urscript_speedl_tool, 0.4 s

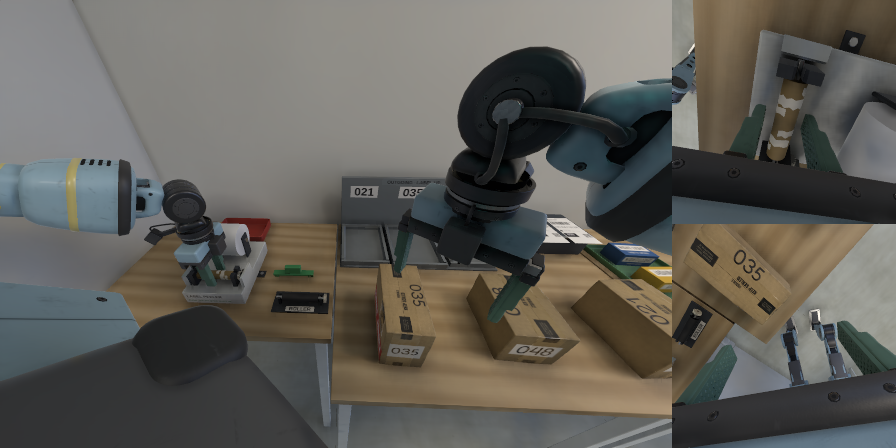R 141 233 194, 0 100 0, 78 0 -63, 110. L -301 426 386, 0 100 0, 3 0 100, 40. Base. Camera 1312, 0 58 82, 100 0 0

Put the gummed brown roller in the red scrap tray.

speedl(in_tool([0.000, 0.000, 0.000, 0.00, 0.00, 0.00]), a=5) # right
rq_move(0) # right
speedl(in_tool([-0.001, 0.000, 0.001, 0.00, 0.00, 0.00]), a=5) # left
rq_move(255) # left
set_base([0.000, 0.000, 0.000])
